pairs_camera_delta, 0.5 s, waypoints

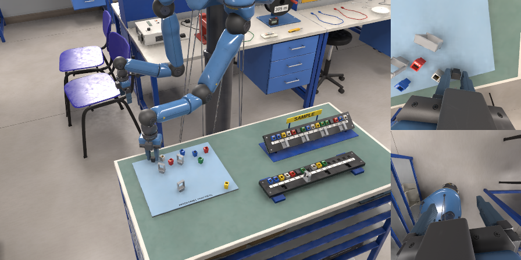R -409 -193 2118, 2 78 62, -52 -52 68, 94. L -193 123 1642, 3 78 62, -99 -6 12, 27. Base. Camera 1148, -3 -78 -62

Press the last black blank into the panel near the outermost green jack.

R: position x=+0 y=+0 z=+0 | L: position x=-1 y=-4 z=-4 rotation rx=-0.1 ry=+0.3 rz=+0.4 grip=-27 | base forward=+0 left=+0 turn_left=+0.0
